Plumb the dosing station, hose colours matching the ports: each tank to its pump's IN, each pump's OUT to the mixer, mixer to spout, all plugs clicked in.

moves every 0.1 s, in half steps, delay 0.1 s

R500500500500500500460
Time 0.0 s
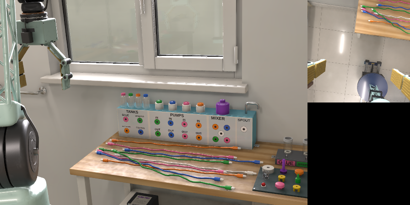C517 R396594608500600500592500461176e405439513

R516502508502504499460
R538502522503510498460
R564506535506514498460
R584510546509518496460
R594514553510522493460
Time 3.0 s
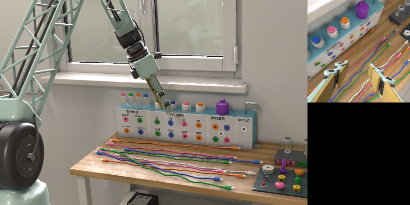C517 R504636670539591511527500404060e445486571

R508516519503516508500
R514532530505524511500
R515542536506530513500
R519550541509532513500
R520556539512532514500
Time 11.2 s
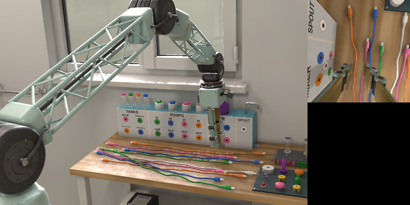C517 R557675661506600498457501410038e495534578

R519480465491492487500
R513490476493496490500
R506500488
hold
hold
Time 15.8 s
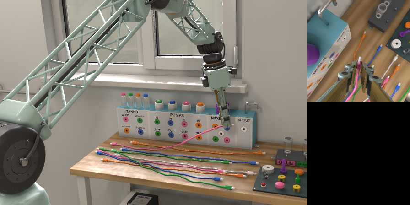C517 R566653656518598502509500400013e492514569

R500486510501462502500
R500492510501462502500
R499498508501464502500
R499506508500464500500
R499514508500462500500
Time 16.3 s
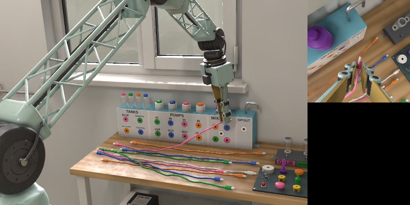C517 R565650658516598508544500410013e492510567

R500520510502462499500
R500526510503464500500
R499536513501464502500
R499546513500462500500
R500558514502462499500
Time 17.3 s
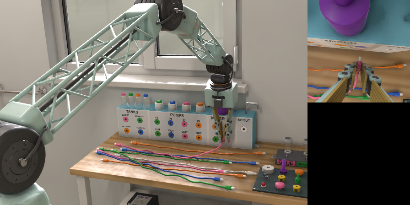C517 R566677668506599515591501458013e500530573

R505520514
hold
hold
hold
hold
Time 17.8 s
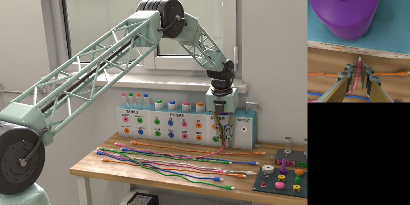C517 R567681670507598517592500460013e502536575

hold
R503500508
R506498515
R508500521
R508500521500498500500
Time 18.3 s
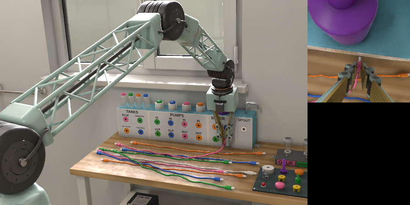C517 R568681672507598516592500460013e502538575

R511500522
R510498525503500498500
R511498526505500497500
R514496530
R514496530
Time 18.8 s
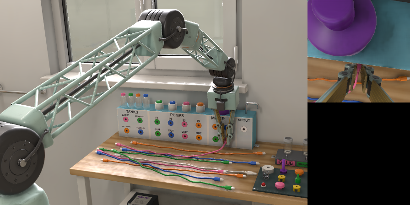C517 R569681675506599514592500461013e502546578

R510494525
hold
R509494520
R503496508
R497498495508500497500
R495498493
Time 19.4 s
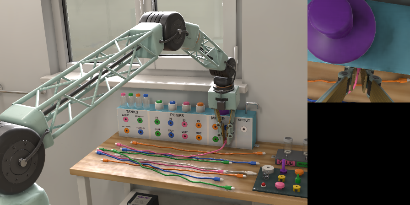C517 R569681676506599514592500461013e502546578

R497498495
hold
hold
R497496495500498500510
hold
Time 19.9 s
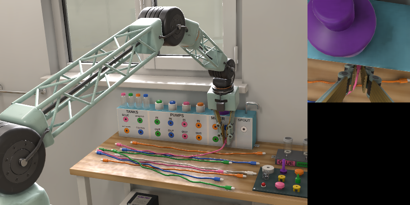C517 R569681676507598517592500460013e502543577

R497494495
hold
R499498498
R499496498
R496474491500502500500
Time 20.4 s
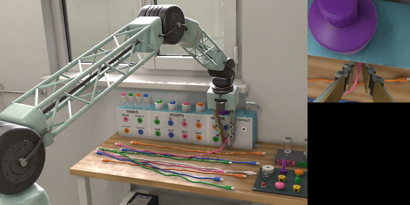C517 R569680675507598517592500461023e502541576

R492450481500506500500
R485428472498518501500
R480422465498528501500
R479432463498532501500
R480446468497534502537
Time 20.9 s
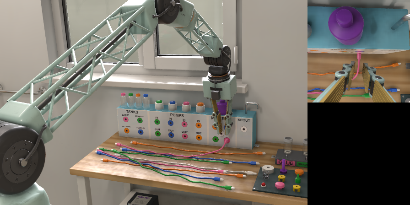C517 R565662667510598517583501444023e496520570

R484464474497536502500
R484470477496536501500
R487476478496536501500
R486482480497536502500
R486488480498536501500
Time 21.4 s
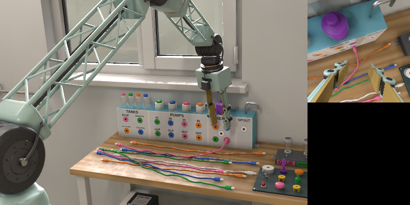C517 R561655661514598512562501421060e492511568

R486488480498536501500
R485496482498536501500
R487498482497536500500
R488500484497536500500
R490504483498534501500
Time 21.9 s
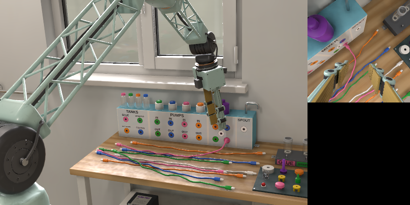C517 R557653656517598506531501405060e488507568

R489510481498534501500
R488514479498536501500
R486518480498536501500
R488522479498536501500
R489526478498536501500
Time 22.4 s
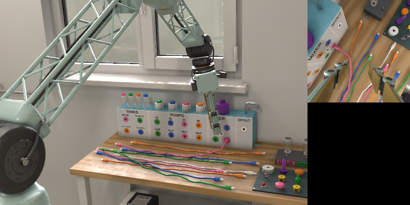C517 R554657651517599500497500400060e487507568

R491532477500534500500
R493540476500532500500
R497544478498530501500
R503544480498520501500
R508536487500510500500
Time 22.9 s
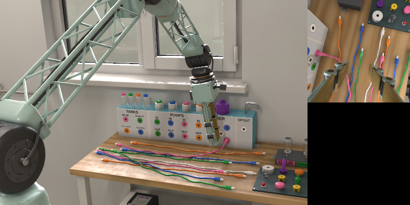C517 R552667644516599494466500406060e488510570

R507518493500504500500
hold
hold
hold
R505516497500500500460
R513532494500500500460
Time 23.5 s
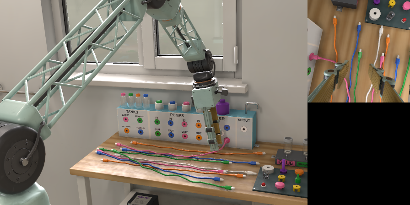C517 R553670643516599494463500407060e489513571

R520550491500500500460
R524554488500500500466
R523552491
R517544493
R511530495
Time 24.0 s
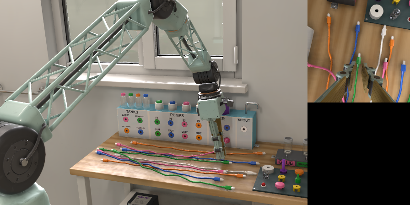C517 R558683641515599493463499407019e495522573

R508520497
R504510499
hold
hold
hold
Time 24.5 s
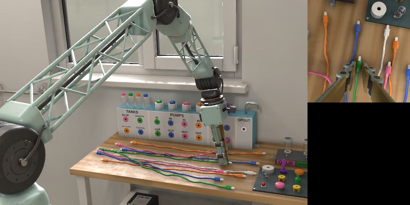C517 R560688640515599493463499407019e497526573

hold
R500500500500500500481
hold
hold
hold
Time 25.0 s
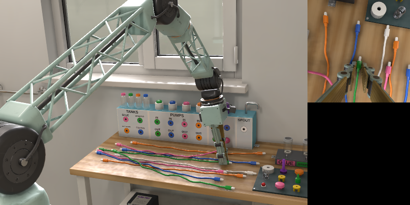C517 R560688640515599494463500407014e497526573

hold
hold
R500498500
R500476500
R500448503500498500500
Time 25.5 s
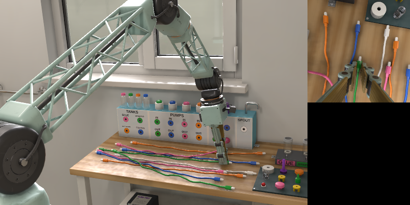C517 R560687640515599494463500407013e497525573

R497418510500488500500
R494404516500480500500
R492404520498472501500
R491416526498466501500
R491436529498464501500
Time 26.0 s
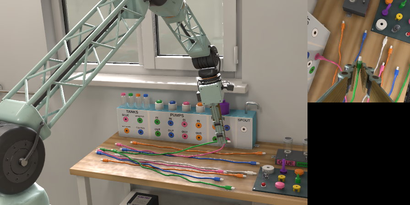C517 R559664644517599497481501402013e492511568

R491448526498462501500
R494460526500462500500
R495468523500464500500
R493476522500464500500
R493484522501464502500
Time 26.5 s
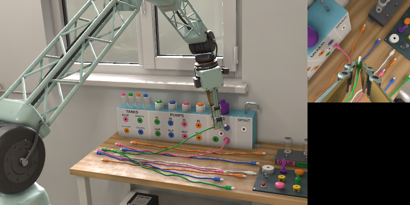C517 R557652651517599502517499401013e488505566

R495492523503464500500
R496498522503462500500
R495504521500462500500
R495510521500464500500
R496520522501464502500
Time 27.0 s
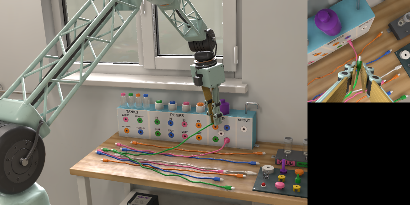C517 R555651657515599508551499414013e487504566

R497528524503462500500
R496536525503462500500
R494542526502464499500
R496556530502464499500
R499566533503464500500
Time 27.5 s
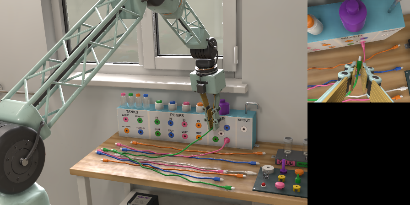C517 R554660664511599512578499437013e490511570

R501574536503466500500
R504578541503470500500
R505568538503480500500
R506548530503490498500
R504522517
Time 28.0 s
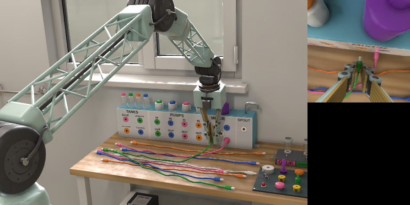C517 R555679674506599514591500459013e494531578

hold
R500500500503500500500
hold
hold
hold
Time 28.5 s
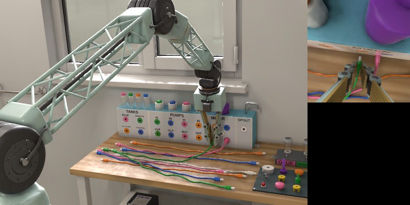C517 R555681675507598516592500460013e495534578

hold
R505498507
R508498514497498500500
R508500519
R509500520500500500500
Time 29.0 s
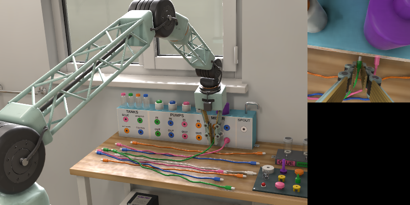C517 R556681677506599515592500461013e495536579

R509500520
R512498524
R512496528
R514496530507500495500
R514496530
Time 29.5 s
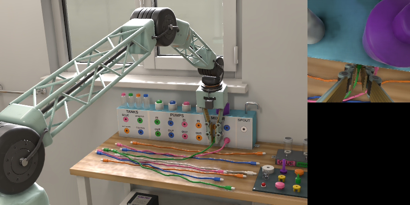C517 R557681680504599512592501461013e496543581

R514494527
R512492524
R510492517
R503494505
R497498492506502498500
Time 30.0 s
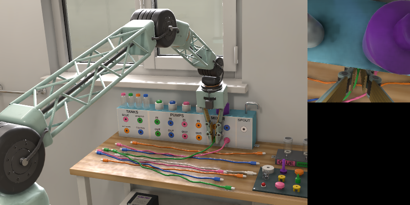C517 R558681681505599513592500461013e496544582

R497498490
hold
R497496492
R497496492497500500500
hold
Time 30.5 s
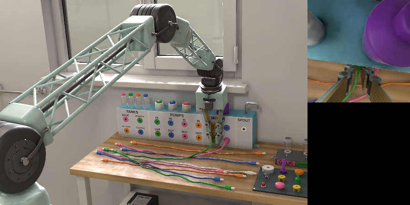C517 R557681681506599516592501461013e496540581

hold
R497494492498500501510
hold
hold
R498492494
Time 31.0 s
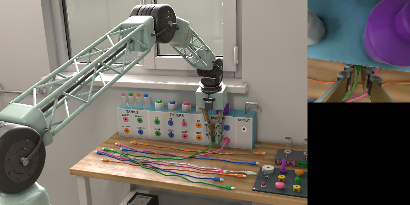C517 R557681680506599515592500461021e495541581

hold
R500494497
R497472490500502500500
R495448476500506500500
R495428462500518500500
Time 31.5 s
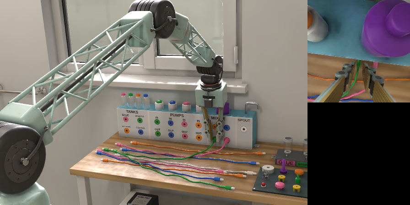C517 R557676678507599516591500460023e495537579

R500424451500528500500
R502432447498534501500
R506448449497538502537
R508464453497538502500
R509470454496538501500
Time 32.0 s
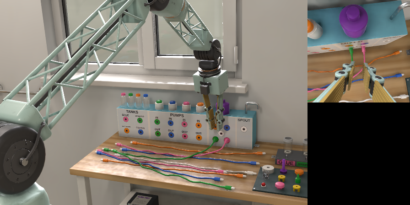C517 R557659665511598514576501435025e492515571

R510476451496538501500
R510482451497538500500
R511486450498536501500
R511490450498536501500
R511496450496538501500
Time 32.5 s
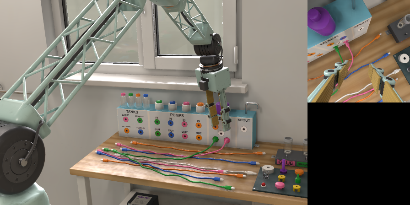C517 R560653652515598510548501412060e491505564

R511498450497538500500
R511500450497536500500
R513504449498536501500
R513512452498536501500
R513514452497538500500
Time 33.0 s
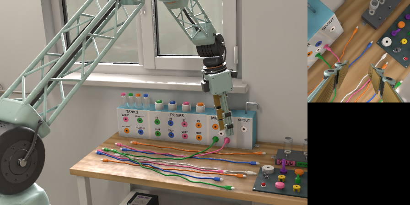C517 R563654638517599504514501401060e492500559

R511516453497538500500
R512520455497536500500
R515526455498536501500
R514532458498536501500
R519540457497536500500
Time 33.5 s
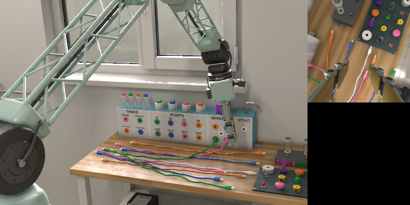C517 R567659625517599497478501402060e496500557

R518546460497532500500
R518544470500522500500
R516536481500512500500
R509520491
R503506498499500498500
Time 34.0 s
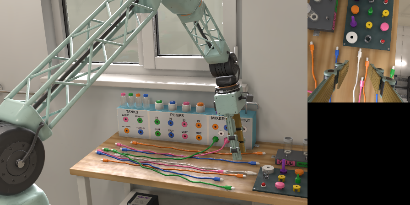C517 R572670617515599493458500409060e502506557

hold
hold
R506516498500500500462
R513532494
R520550491
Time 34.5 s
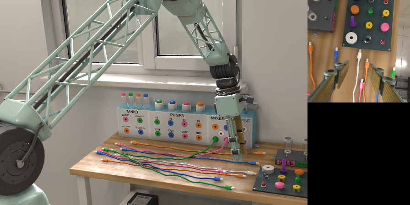C517 R572673616516599493458500409060e503508557

R522554489
R523552491
R519544492
R514530495
R508520497
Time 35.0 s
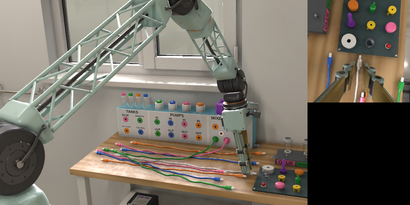C517 R578686614515599492458499409022e509518559

R503510498
hold
hold
hold
R500500500500500500490
R500500500500500500478
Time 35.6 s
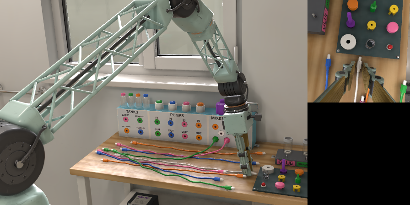C517 R579688613515599493458500409022e510520559

hold
hold
hold
hold
R498486501500498500500
